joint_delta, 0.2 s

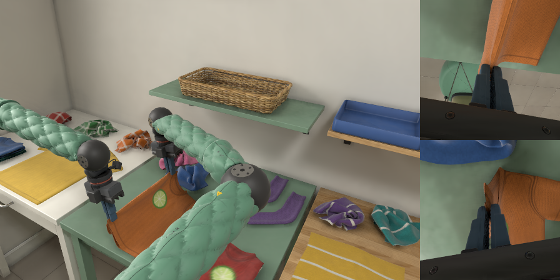R joints 100 14 -98 80 -84 96 65, 855 62 902, 0 -18 -98, -1 -98 18, 5. L joints 110 43 -103 131 102 -72 85, 555 65 903, 0 -17 -99, -1 -99 17, 3. Torso joints 496. Base. Camera 61 -545 1558, 77 43 -46, 50 -87 3

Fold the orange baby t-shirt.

R498479488486492510504501 L482528499509485525484497 B500500500
